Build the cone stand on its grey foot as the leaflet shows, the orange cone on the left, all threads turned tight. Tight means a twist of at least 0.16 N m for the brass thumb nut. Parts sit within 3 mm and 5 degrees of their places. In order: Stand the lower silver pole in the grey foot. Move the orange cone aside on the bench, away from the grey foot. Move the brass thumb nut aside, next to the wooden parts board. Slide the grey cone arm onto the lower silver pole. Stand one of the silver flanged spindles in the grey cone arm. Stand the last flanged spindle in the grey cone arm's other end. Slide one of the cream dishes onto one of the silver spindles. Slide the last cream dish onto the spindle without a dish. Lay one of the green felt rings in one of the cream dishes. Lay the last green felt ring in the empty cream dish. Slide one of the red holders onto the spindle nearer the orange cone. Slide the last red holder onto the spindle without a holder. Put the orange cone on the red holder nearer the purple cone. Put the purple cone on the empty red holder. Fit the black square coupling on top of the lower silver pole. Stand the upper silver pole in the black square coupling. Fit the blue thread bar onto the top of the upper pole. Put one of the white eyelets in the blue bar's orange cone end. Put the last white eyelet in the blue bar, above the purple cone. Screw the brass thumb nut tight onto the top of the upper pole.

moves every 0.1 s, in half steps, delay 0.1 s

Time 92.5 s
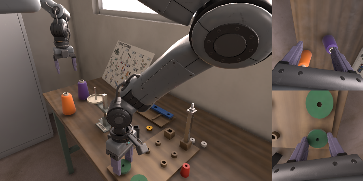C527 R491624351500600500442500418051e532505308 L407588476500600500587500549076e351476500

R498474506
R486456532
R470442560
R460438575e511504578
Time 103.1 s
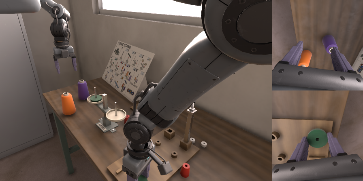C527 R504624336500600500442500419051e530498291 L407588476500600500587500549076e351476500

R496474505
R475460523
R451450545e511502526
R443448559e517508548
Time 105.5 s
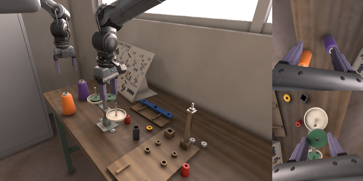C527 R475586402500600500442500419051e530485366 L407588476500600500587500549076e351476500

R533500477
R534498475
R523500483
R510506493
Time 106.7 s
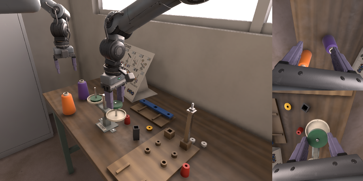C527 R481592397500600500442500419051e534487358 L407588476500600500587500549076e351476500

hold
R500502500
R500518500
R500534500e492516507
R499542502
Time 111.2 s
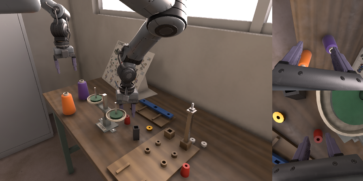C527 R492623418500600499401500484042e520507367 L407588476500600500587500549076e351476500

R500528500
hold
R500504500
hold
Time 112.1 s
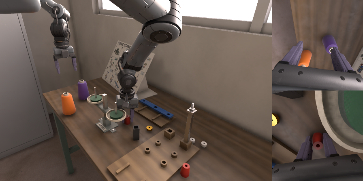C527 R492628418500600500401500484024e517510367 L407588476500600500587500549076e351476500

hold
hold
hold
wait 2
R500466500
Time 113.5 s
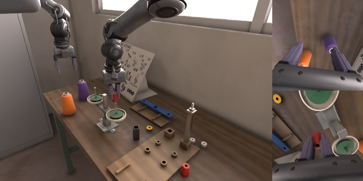C527 R476598424500600501407500463020e520496375 L407588476500600500587500549076e351476500

R439432524500478500500e476460545
R440428523498478499500e469440554
R439430521498476499500e467438550
R433464525500476500500e455470546
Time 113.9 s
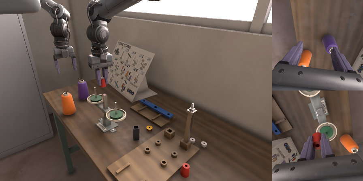C527 R462582429500600500415500448020e515486385 L407588476500600500587500549076e351476500

R433502525500476500500
R456522515500484500500
R486526505
R503518500
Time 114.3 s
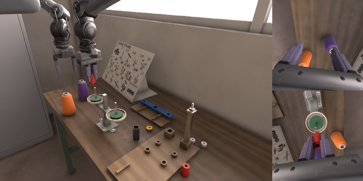C527 R451582433500600500423500436020e505484393 L407588476500600500587500549076e351476500

R503508500
hold
hold
R512498484
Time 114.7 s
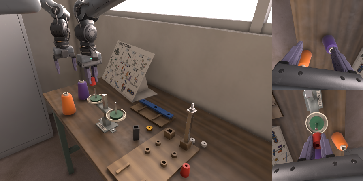C527 R451584433500600500423500436020e505485393 L407588476500600500587500549076e351476500

R521500473
R517508480
R506512495
R499512502
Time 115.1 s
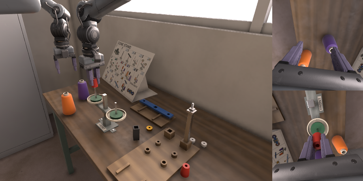C527 R455585429500600500423500436020e508485391 L408588476500600500587500549076e351476500

R499514502
R501520498
R501522498
R500514500
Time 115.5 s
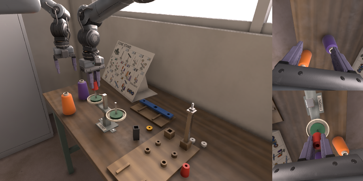C527 R454589429500600500423500436020e508487391 L407588476500600500587500549076e351476500

hold
hold
R500516500
R500532500
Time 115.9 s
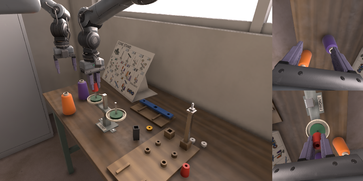C527 R454590430500600500423500436020e507489390 L407588476500600500587500549076e351476500

R498538499
R500536500
R500526500
R500514500
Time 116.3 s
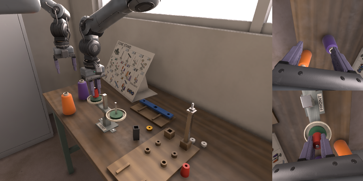C527 R454598430500600500423500436020e505493390 L407588476500600500587500549076e351476500

R500506500
Re498496503
hold
hold
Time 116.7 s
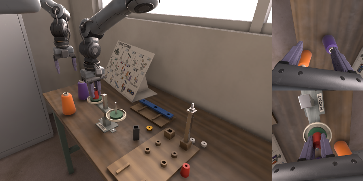C527 R454600429500600500423500436020e505494390 L407588476500600500587500549076e351476500

R500500500499500502516
hold
R500500500500500500500
R500500500
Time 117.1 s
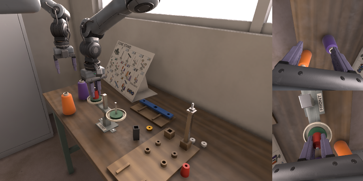C527 R454600430500600500423500436020e505494390 L407588476500600500587500549076e351476500

hold
hold
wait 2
R500476500
R500452500
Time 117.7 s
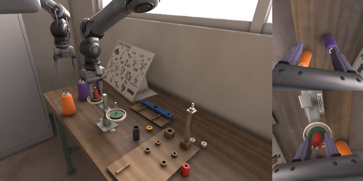C527 R454600430500600500423500436036e505494390 L407588476500600500587500549076e351476500

R502442501
R506446495500500500506
R532460471e539468479
R558474446
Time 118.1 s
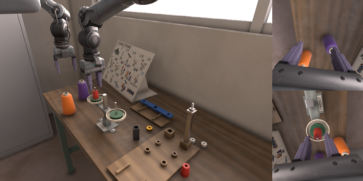C527 R455588429500600500423500436036e508488390 L407588476500600500587500549076e351476500

R574490433
R576502430
R576506430
R578506431e558482423
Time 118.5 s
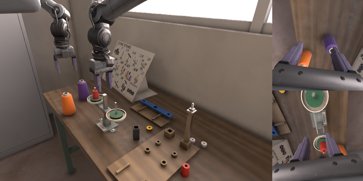C527 R470585416500600500423500436042e523483377 L407588476500600500587500549076e351476500

R576508430
R575508431
R574516433
R572526434e531494416
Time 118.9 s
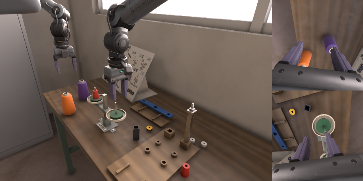C527 R487587400500600500423500436042e535480358 L407588476500600500587500549076e351476500

R572534434
R571538436
R568540436e511524406
R570540438
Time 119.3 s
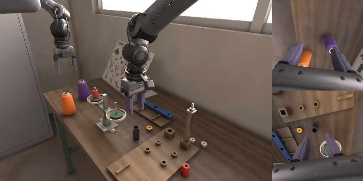C527 R503594386500600500423500436042e541480339 L407588476500600500587500549076e351476500

R571542436e500518410
R571540436e494520415
R570540435
R570540435e488516433
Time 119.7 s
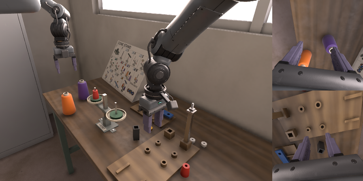C527 R518603371500600500423500436042e541485319 L407588476500600500587500549076e351476500

R570540438e486516436
R570540438
R570540438
R565538441
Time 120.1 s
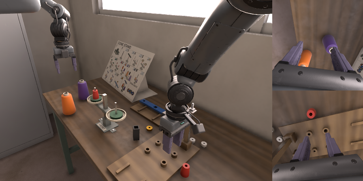C527 R534612357500600500423500436042e538488305 L407588476500600500587500549076e351476500

R539524462
hold
hold
hold
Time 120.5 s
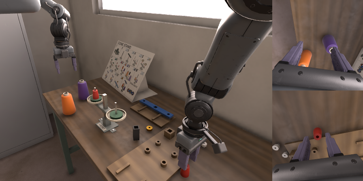C527 R543617348500600500423500436042e537489302 L407588476500600500587500549076e351476500

R500508500
R499520502
R499534502
R500542503
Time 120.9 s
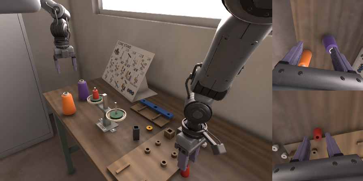C527 R543619349500600500423500436042e537491303 L407588476500600500587500549076e351476500

R500538500
R500528500
R500514500
hold
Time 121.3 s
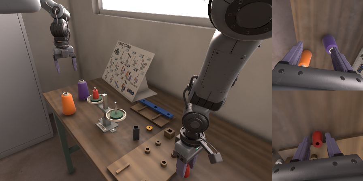C527 R543627349500600500423500436042e536496307 L407588476500600500587500549076e351476500

hold
R500500500500500500460
R500500500500500500460
R500500500500500500460
R500500500500500500463
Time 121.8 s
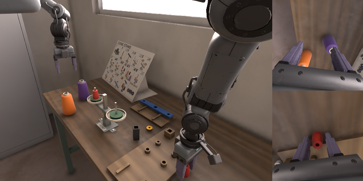C527 R543628349500600500423500436037e536496307 L407588476500600500587500549076e351476500

hold
hold
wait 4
R500488500
R496476502
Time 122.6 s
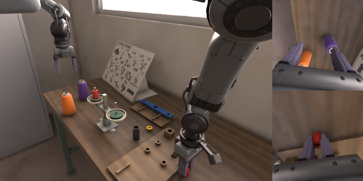C527 R543628349500600500423500436020e536496307 L407588476500600500587500549076e351476500

R474460521500498500500
R450450540500494500500
R437448550500492500500
R433448552500492500500
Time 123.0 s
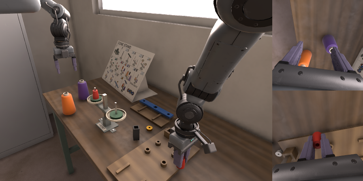C527 R537620353500600500424500435020e537492305 L407588476500600500587500549076e351476500

R434448550500492500500e509488527
R436450552499492502500e511488538
R436450552499494502500e510492543
R436448552500494500500e508494546
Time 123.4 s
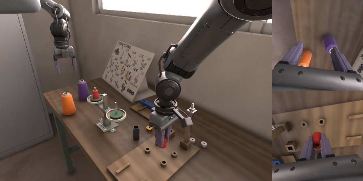C527 R522608365500600500428500430020e539490310 L407588476500600500587500549076e351476500

R434450550500492500500e506496552
R434450550500492500500e504496561
R434450550499492502500e504494568
R434450550499492502500e502490574
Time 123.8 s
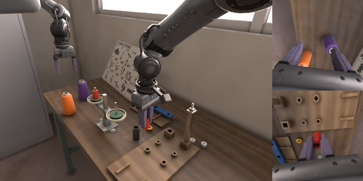C527 R508597376500600500432501426020e540488322 L407588476500600500587500549076e351476500

R436448552500492500500
R434448550500492500500
R434448550500494500500e487474593
R434452550500494500500e484458601
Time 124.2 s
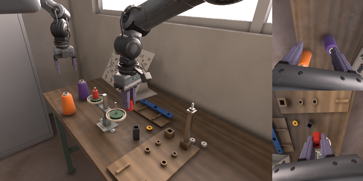C527 R493585387500600500437500422020e540486339 L407588476500600500587500549076e351476500

R435476553500492500500e472476599
R435506549499492502500e464490593
R460524530e471498561
R490528510500498500500
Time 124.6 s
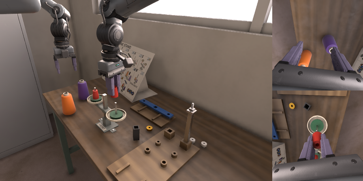C527 R479580399500600500441500419020e534481361 L407588476500600500587500549076e351476500

R501518498
hold
hold
R518500489
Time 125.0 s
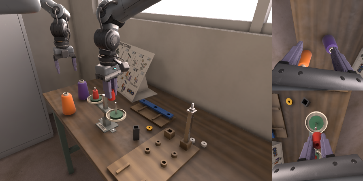C527 R477584400500600500442500419020e532482364 L407588476500600500587500549076e351476500

R531502479
R523508483
R506512495
R499514502
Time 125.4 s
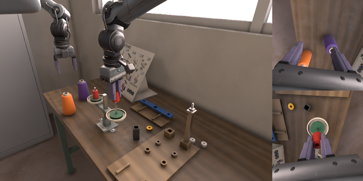C527 R482584397500600500442500419020e534482359 L408588476500600500587500549076e351476500

R499514502
R500518500
R500522500
R500516500
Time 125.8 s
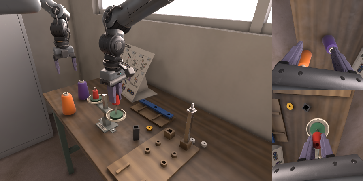C527 R481588397500600500442500419020e534484359 L407588476500600500587500549076e351476500

hold
hold
hold
R500516500
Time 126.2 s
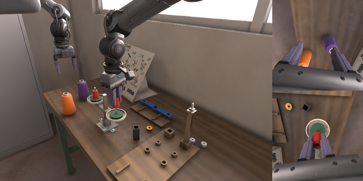C527 R481590397500600500442500419020e534486359 L407588476500600500587500549076e351476500

R500532500
R498538499
R500534500
R500526500
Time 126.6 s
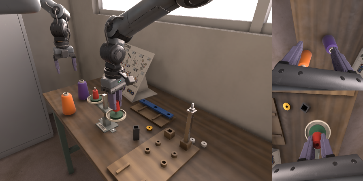C527 R481596397500600500442500419020e533489359 L407588476500600500587500549076e351476500

R500514500
R500506500
hold
hold
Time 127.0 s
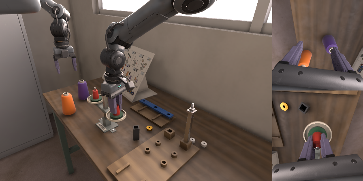C527 R481600397500600500442500419020e532492359 L407588476500600500587500549076e351476500

R500500500500500500516
hold
hold
hold
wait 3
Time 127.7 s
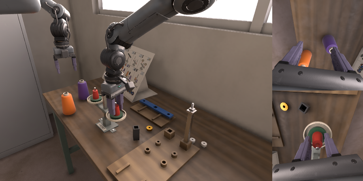C527 R481600397500600500442500419036e532492359 L407588476500600500587500549076e351476500

hold
R500476500e505480504 L509510464500502500500
R500452500e509464504 L517520428500504500500
R503442500 L522524414500506500500
R506446495500500500504 L520522414500506500500
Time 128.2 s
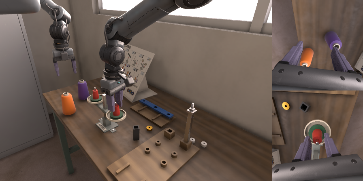C527 R481594397500600500442500418036e533488359 L409590468500600500588500548076e357479502

R532458474500502500500 L517522418500506500500e588542509
R561474449500504500500 L518522416500506500500e596546502
R577490435500504500500 L522522414500506500500e598554494
R578500434 L518522420500506500500e594554486
